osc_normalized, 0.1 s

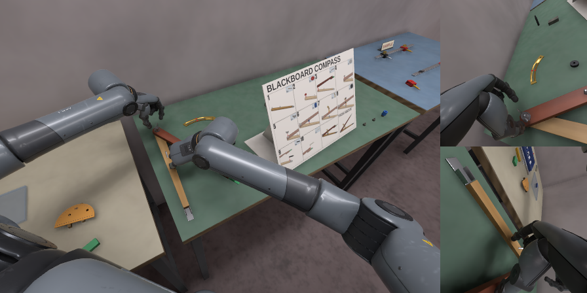R 476 270 39, 49 27 -83, -57 82 -7, 63, tips 17 -9 122, 28 97 126, 6 44 75, -13 40 67. L 574 439 78, 1 1 -100, -100 6 -1, 24, tips 16 -19 123, 26 -74 125, 6 -43 75, -13 -40 66. Base. Head 19 49. Camera 121 25 571, 63 22 -75, 33 -94 0

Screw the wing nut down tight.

[0.000, 0.000, 0.019, 0.000, 0.000, 0.000, 0.01, 0.000, 0.000, 0.000, 0.000, 0.000, 0.000, 0.000, 0.000, 0.000, 0.000, 0.000, 0.000, 0.000, 0.000, 0.000, 0.000, 0.000, 0.000, 0.50, 0.000, 0.000, 0.000, 0.000, 0.000, 0.000, 0.000, 0.000, 0.000, 0.000, 0.000, 0.000, 0.000, 0.000, 0.000, 0.000, 0.000]
